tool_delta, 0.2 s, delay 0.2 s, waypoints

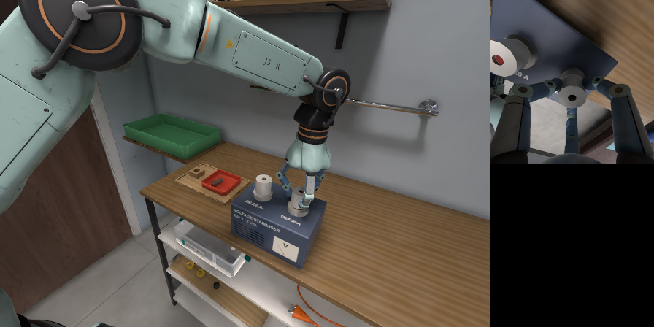R 140 327 419, -1 100 0, 86 1 -51, 35, tips 0 -26 146, 23 12 146, -22 12 145. Base. Camera 486, 1 50 87, 100 -2 0

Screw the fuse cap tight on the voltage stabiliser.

R500500499501499600486t500513495i482490492m516491493 B500500500
